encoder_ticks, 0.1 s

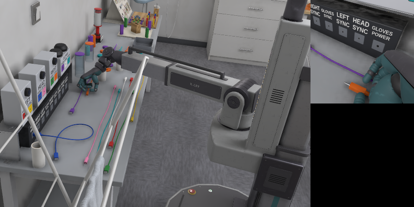R joints 17 87 249 46 -78 -39, 798 -62 8, -21 45 -87, 90 43 0, 5, tips 18 30 104, 18 66 105, 7 36 86, -9 31 78, -19 32 70. Torso joints 494. Base. Camera 61 1417 874, 22 -85 -48, -95 -30 10
2241,3036,249,2568,1166,1605,5,18,30,104,18,66,105,7,36,86,-9,31,78,-19,32,70,494,0,0,2048

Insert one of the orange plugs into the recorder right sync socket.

2239,3028,248,2570,1173,1600,5,17,30,105,18,65,105,7,36,86,-9,31,78,-18,33,70,494,0,0,2048
